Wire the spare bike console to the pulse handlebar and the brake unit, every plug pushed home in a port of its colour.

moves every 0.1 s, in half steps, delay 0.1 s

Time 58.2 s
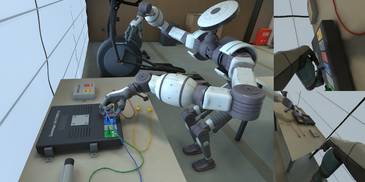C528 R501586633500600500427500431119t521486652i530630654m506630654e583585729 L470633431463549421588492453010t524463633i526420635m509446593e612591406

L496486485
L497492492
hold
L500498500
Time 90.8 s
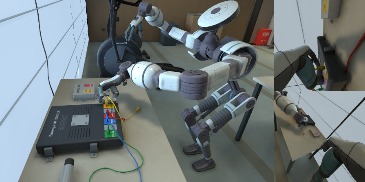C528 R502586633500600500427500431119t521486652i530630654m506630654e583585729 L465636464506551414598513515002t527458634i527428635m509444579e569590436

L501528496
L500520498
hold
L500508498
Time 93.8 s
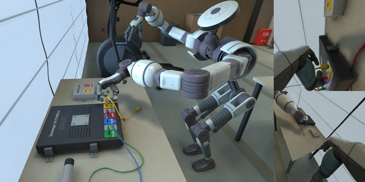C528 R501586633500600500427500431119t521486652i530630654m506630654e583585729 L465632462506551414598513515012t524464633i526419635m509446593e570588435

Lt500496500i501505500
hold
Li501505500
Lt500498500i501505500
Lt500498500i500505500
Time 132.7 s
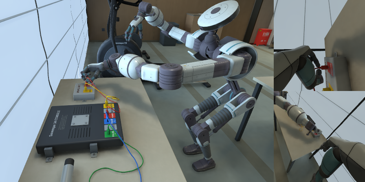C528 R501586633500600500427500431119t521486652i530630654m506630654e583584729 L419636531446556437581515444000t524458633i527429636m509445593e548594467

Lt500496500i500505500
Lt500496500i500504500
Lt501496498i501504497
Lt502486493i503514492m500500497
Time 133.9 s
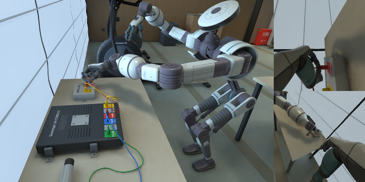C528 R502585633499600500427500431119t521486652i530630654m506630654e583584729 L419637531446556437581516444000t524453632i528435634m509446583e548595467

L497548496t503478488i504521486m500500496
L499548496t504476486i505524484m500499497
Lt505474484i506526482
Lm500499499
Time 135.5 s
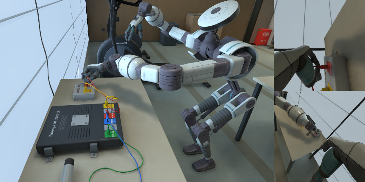C528 R502586633500600500427500431119t521486652i530630654m506630654e583585729 L418637530446556437582516444000t521448632i528437634m509445578e548595467

hold
hold
L505504505
L505500505t508476484
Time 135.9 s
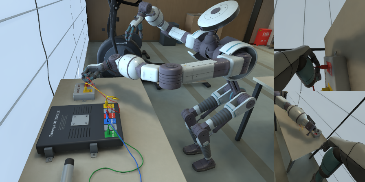C528 R501586633500600500427500431119t521486652i530630654m506630654e583585729 L418637530446556437582515444000t521448632i528437634m509445578e548594467

Lt507484489i504517487m500500503
Lt504501498i500499497m500501507
Lt503513503i498485501m500501513
Lt503515503i498483501
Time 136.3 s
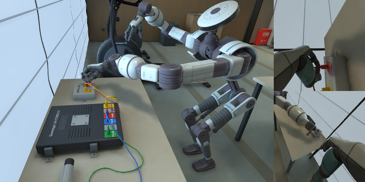C528 R501586633500600500427500431119t521486652i530630654m506630654e583585729 L418637530446556437582515444000t522451631i528434634m509446585e548594467

Lt503516503i498486502
Lt501507500i499495501m500499504
Lt500501499m500500502
hold
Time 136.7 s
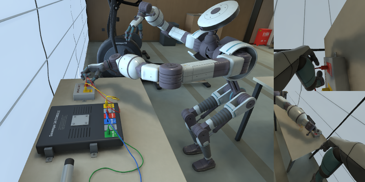C528 R502586633500600500427500431119t521486652i530630654m506630654e583585729 L419637531446556437581515444012t525465634i526420636m509445593e548594467

L503498504t500498500
L511494511t500499500
L519484523
L530472530
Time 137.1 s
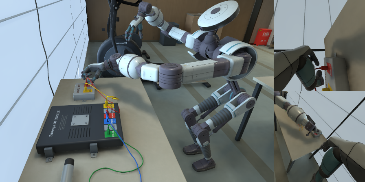C528 R501586633500600500427500431119t521486652i530630654m506630654e583585729 L420636532446556437581515444010t524463633i526420636m509446593e548594467

L544456536500496500500
L558446534500492500500e500466500
L573440528500488500500e502460496
L583438515498486500500e505460491
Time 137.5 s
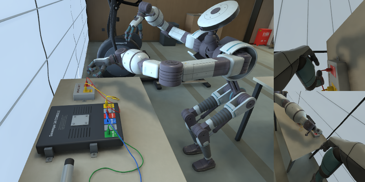C528 R501586633500600500427500431119t521486652i530630654m506630654e583585729 L432626539448556435583516447010t524463633i526420636m509446593e548588467

L593446502498482500500e508468485
L596454488500480498500t500502500i500498500e511470481
L600466475500476498500t500506500i499495500e513474477
L599472465498476498500t500509500i499492499
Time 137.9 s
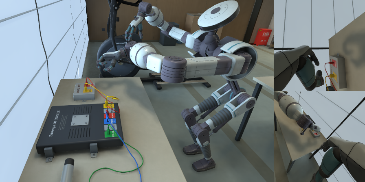C528 R501586633500600500427500431119t521486652i530630654m506630654e583584729 L451616537457556429589516458013t524465633i526418636m509446593e551582462

L602484459498476498500i499493499
L601486455498476500500e518492468
L592490458498476500500i500498500e516490474
L578492462498480498500e515490476
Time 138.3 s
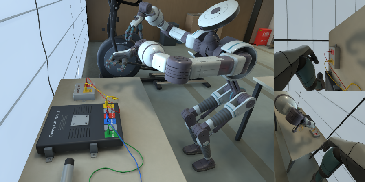C528 R501586633500600500427500431119t521486652i530630654m506630654e583585729 L472614529467555424594516471023t524472633i525412635m509446593e554580455

L556494473500484498500
L537496481500488498500
L519500490
hold
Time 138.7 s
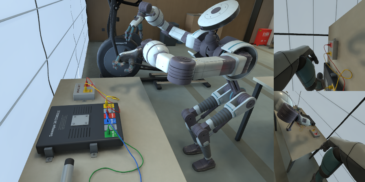C528 R502586633500600500427500431119t521486652i530630654m506630654e583584729 L480613525473556422596515478023t524472633i525411635m509446593e556580453

hold
hold
hold
hold
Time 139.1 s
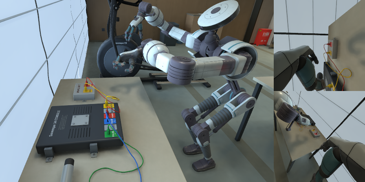C528 R501586633500600500427500431119t521486652i530630654m506630654e583584729 L481613525474556421597515479023t524472633i525411635m509446593e556580453

hold
hold
hold
hold
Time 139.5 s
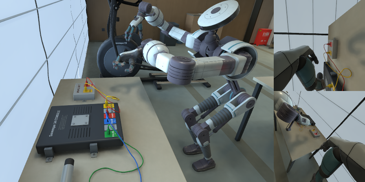C528 R501586633500600500427500431119t521486652i530630654m506630654e583584729 L480613525474556421597515479023t524472633i525411635m509446593e556580453

hold
hold
hold
hold
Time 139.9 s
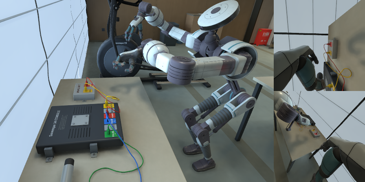C528 R501586633500600500427500431119t521486652i530630654m506630654e583584729 L480613525474556421597515479023t524472633i525411635m509446593e556580453

done
